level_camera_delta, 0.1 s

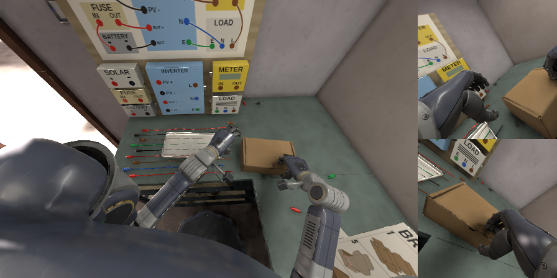R 322 585 242, 2 98 22, 7 -22 97, 41, tips 15 18 124, 21 74 125, 4 75 125, -12 76 122, -28 77 109. L 107 498 325, 47 76 44, -42 64 -65, 63, tips 15 -8 124, 21 -86 125, 4 -86 125, -12 -86 122, -27 -88 109. Base. Head 20 55. Camera 665, 0 82 57, 100 0 0

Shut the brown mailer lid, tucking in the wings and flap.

R499502499499500500499t499500500i500501500m500498500r500501500 L500500500500500500501t500500500i500500500m500500500r500501500l500500500 B500500500
